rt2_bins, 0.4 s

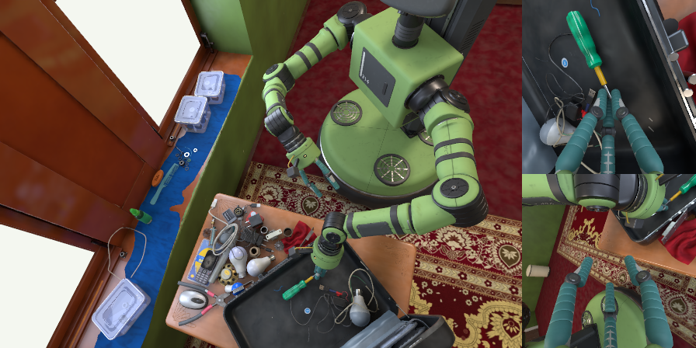R 426 219 196, -19 80 -56, 97 5 -25, 55. L 561 391 25, 36 24 -90, 10 -97 -22, 8. Camera 624 505 1042, -5 -44 -89, -88 44 -17

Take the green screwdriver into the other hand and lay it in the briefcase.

0 128 128 128 128 128 128 118 127 128 127 127 129 128 208
